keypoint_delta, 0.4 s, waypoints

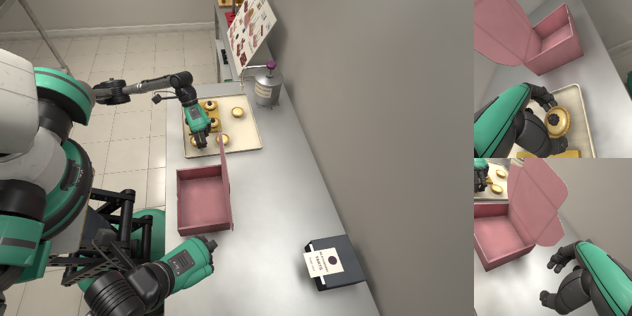R -82 565 119, -1 100 9, 77 -5 63, 38, tips 15 20 124, 24 73 125, 6 74 125, -10 40 66, -22 39 60. L -132 713 582, 1 100 0, -50 0 87, 52, tips 15 -14 124, 24 -81 125, 6 -80 125, -10 -40 65, -21 -39 58. Base. Camera 740, 2 82 57, 100 -3 0

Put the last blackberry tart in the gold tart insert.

R500499501497501496504500502t500500500r500500500l501500500 L499468503509499485492499515t500495500i500502500m500504500r500500497l500499497 B500500500
